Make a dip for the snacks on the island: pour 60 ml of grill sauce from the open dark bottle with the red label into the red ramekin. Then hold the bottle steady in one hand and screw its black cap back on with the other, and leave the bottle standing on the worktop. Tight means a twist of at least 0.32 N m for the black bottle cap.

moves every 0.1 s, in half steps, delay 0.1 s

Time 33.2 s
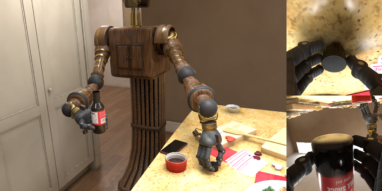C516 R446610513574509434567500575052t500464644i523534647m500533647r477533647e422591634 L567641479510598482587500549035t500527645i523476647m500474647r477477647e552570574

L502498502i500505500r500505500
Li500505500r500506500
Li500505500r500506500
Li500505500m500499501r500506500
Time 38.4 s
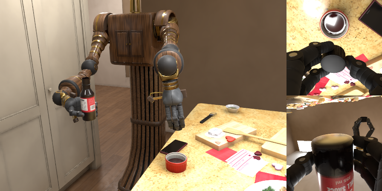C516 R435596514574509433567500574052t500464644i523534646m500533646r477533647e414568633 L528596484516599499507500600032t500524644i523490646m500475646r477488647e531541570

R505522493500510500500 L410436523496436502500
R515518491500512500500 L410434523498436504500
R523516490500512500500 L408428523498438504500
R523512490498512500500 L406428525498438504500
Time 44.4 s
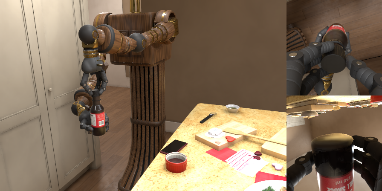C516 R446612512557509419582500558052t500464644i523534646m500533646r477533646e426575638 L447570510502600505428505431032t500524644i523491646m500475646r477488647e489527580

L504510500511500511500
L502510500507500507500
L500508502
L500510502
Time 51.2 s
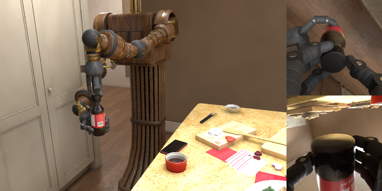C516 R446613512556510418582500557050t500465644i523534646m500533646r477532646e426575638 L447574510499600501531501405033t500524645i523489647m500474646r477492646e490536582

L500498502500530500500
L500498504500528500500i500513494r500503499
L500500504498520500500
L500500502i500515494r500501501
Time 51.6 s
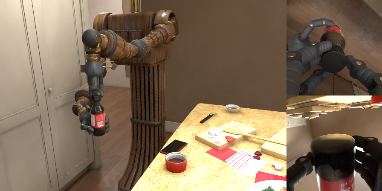C516 R446613512556510418583500556050t500465644i523534646m500533646r477533646e426575638 L447574510500600501513501401032t500524645i523487647m500474646r477495644e490536582

hold
hold
Rt500517497i500489499m500489498r500490498
Rt500506500i500496500m500496500r500497500
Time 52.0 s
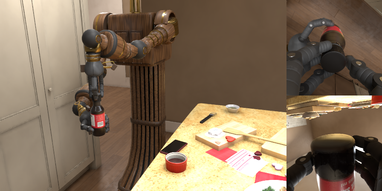C516 R446613512556510418583500556050t500465644i523534646m500533646r477533646e426576638 L447575510499600500512500401032t500524645i523487647m500474646r477495645e490537582

Rt500499500i500501500m500501500r500501500
Rt500498500i500502500m500502500r500502500
Rt500496500i500504500m500504500r500504500
Rt500495500i500505500m500505500r500505500
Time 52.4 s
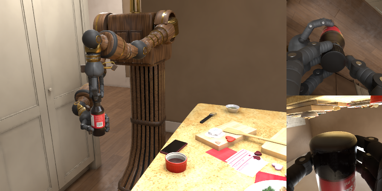C516 R446613512557509418582500557053t500464644i523535646m500535647r477534646e426575638 L447575510499600501511501401032t500524645i523488647m500474646r477494646e490537582

Rt500488500i500510500m500512500r500512500
Rt500488500m500510500r500512500
Rt500492501m500506500r500507500
Rr500502500
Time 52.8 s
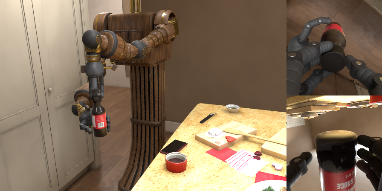C516 R446613512557509419582499558074t500454644i523544647m500545647r477546647e426575638 L447575510500600500510500401032t500524645i523488647m500474646r477493646e490537582

Rt500497500i500504500m500503500r500502500
R498498504t500494500i500508500m500507500r500506500 L502496498
R495498509t500494500i500507500m500507500r500506500 L507496493
R491498515 L519496486500498500500
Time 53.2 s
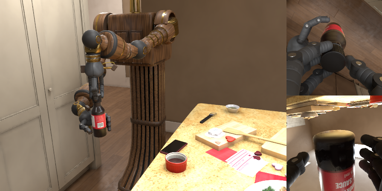C516 R446613512557509419582500558083t500449645i523550647m500550647r477550647e426575638 L447575510500600500510500401032t500524645i523488647m500474646r477493646e490537582

R488496523 L528498481500496500500
R483494532r500501500 L542500476500494500500
R479494538 L552500473500492500500
R475494538 L561502466500490500500
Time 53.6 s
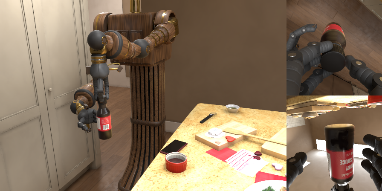C516 R443612517557510419582500558089t500446645i523553647m500553647r477552647e427581644 L455576505500600500514500401032t500524645i523488647m500474646r477493646e494535580

R473496537 L569504463500488498500
R477496530 L581502460500486498500
R484496526 L589498462500486498500
R492496517 L595494465498486500500
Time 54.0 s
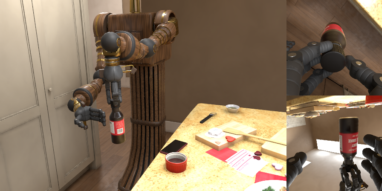C516 R437612524557510419582499557089t500446645i523553647m500553647r477553647e427587652 L471577497501600501523500403032t500524645i523488647m500474646r477493646e502534575

R497498510 L598492469498486500500
R501496506 L600492473500486498500
L596490475500488498500
L594492479498490500500
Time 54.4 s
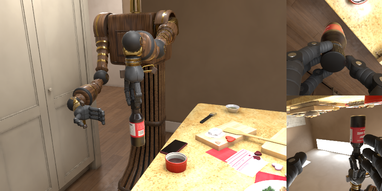C516 R436611526557510419582499558089t500446645i523553647m500553647r477553647e427588654 L492576490501600500533500406032t500524645i523488647m500474646r477493646e513535571

L597492481498490500500
L599494485500488500500
L599498487500488500500i500515493r500502499
L598504491500488502500
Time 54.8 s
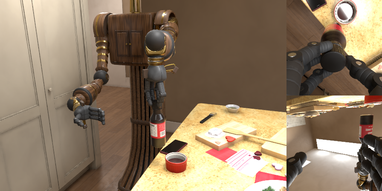C516 R436611526557509419582499558089t500446645i523553647m500553647r477553647e427588654 L513576486501600500541499409032t500524645i523488647m500474646r477493646e525536569

L598510495500488502500
L596516499500488500500
L597522503500488500500
L595528505500488500500
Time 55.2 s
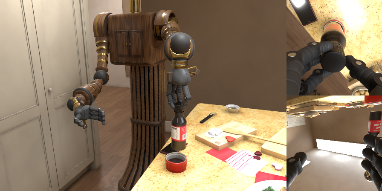C516 R436611526557509419582499558089t500446645i523553647m500553647r477553647e427588654 L535580485500600500549500413032t500524645i523489646m500474646r477493646e538538569

L591530510500488500500
R500498502 L586532512500486500500
L579534511500486500500
R500500500 L567534508500490498500
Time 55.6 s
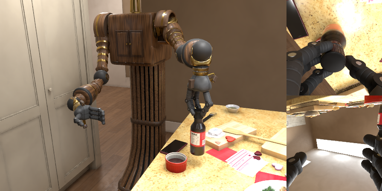C516 R436611526557509419582500558089t500446645i523553647m500553647r477553647e427588654 L554587487499600500557500418032t500524645i523489646m500474646r477493646e550542571

L553532509500492498500
L537528511500494498500
L527522510500494500500
L515516507
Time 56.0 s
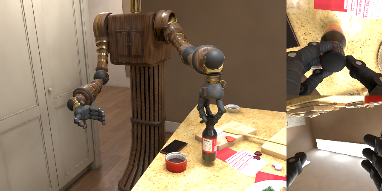C516 R437611526557510419582499558089t500446645i523553647m500553647r477553647e427588654 L565595488501600500562500421032t500524645i523489646m500474646r477493646e557545574

L504510504
hold
hold
hold
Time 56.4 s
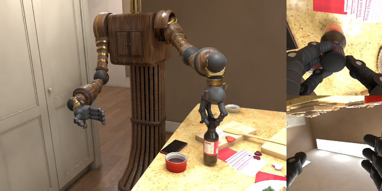C516 R436611526557510419582499558089t500446645i523553647m500553647r477553647e427588654 L566598489500600500563500422032t500524645i523489646m500474646r477493646e558546574

hold
hold
hold
R498498502 Lm500517494r500501499
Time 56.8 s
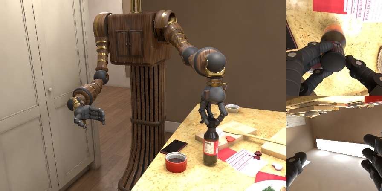C516 R436611526557509419582500558089t500446645i523553647m500553647r477553647e427588654 L566597489500600500563500422032t500524645i523489646m500474646r477493646e558546574

hold
hold
hold
hold
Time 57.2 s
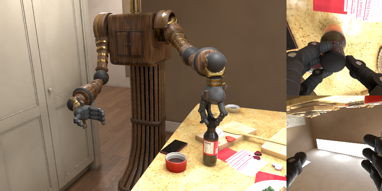C516 R436611526557510419582499558089t500446645i523553647m500553647r477553647e427589654 L566597489500600500563500422032t500524645i523489646m500474646r477493646e558546574

hold
L498498500
L498502500
L500504502
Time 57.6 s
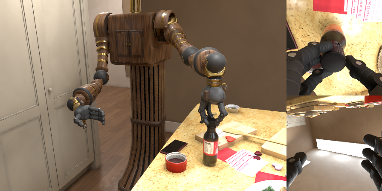C516 R436611526557510419582499558089t500446645i523553647m500553647r477553647e427589654 L566598489500600500563500422032t500524645i523489646m500474646r477493646e557546574

L500506502i500515493r500501500
L500506502
L500506502
L500506502
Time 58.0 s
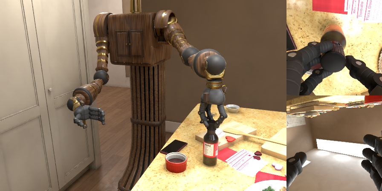C516 R436611526557510419582499558089t500446645i523553647m500553647r477553647e427589654 L566600489500600500563500422032t500524645i523489646m500474646r477493646e557546574

L498506502
L500496502
hold
hold
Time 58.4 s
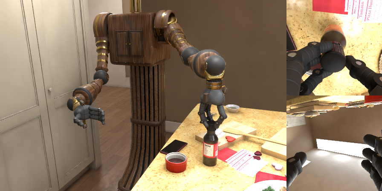C516 R436611526557509419582500558089t500446645i523553647m500553647r477553647e427588654 L566600489500600500563500422032t500524645i523489646m500474646r477493646e557546574

L500496500
hold
L498496502
L498498502t500484494i500511495m500512496r500500501
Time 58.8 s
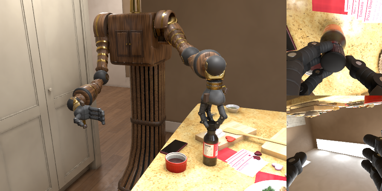C516 R436611526557509419582500558089t500446645i523553647m500553647r477553647e427589654 L566600489500600500563500422032t500524645i523489646m500474646r477493646e557546574

Lt500495499i500503499m500504499r500500501
Lt500501500i500499500m500499500r500499500
Lt500502500i500498500m500498500r500498499
Lt500503500i500497500m500497500r500496500
